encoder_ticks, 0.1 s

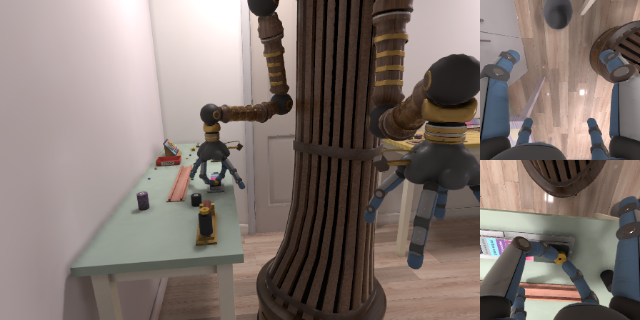R joints -4 -25 11 119 5 -95 -13, 343 -306 34, 0 0 -100, 99 12 0, 18, tips 0 -18 163, 136 0 166, 0 19 163, -134 0 167. L joints 23 4 6 110 0 -114 61, 492 466 147, 0 0 -100, 0 -100 0, 195, tips 0 110 179, 110 0 179, 0 -110 179, -110 0 179. Torso joints 567. Base. Camera 1095 537 445, -70 -65 -27, -67 74 -4
2007,1765,2176,3407,2104,968,1901,18,0,-18,163,136,0,166,0,19,163,-134,0,167,2315,2095,2111,3295,2043,754,2740,195,0,110,179,110,0,179,0,-110,179,-110,0,179,567,0,0,2048

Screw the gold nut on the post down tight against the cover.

2085,1770,2127,3406,2083,967,2139,3,0,-15,161,131,0,169,0,15,161,-127,0,171,2315,2095,2111,3294,2043,754,2740,195,0,110,179,110,0,179,0,-110,179,-110,0,179,567,0,0,2048
